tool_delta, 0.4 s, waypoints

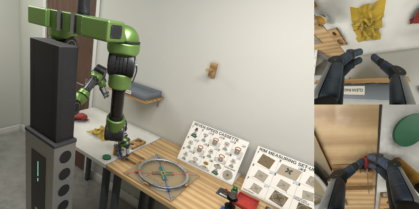R -96 896 1495, 2 100 3, -84 0 55, 5, tips 0 -12 145, 12 10 146, -12 10 146. L -308 591 1834, 31 93 22, -58 0 81, 18, tips 0 18 145, 12 -17 147, -12 -17 147. Base. Camera 914, 5 31 95, 99 -16 0

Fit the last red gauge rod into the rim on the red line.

R499499489492500502495t500507497i500493497m500493497 L500500500500500500500t500499500i500501500m500500500 B500500500
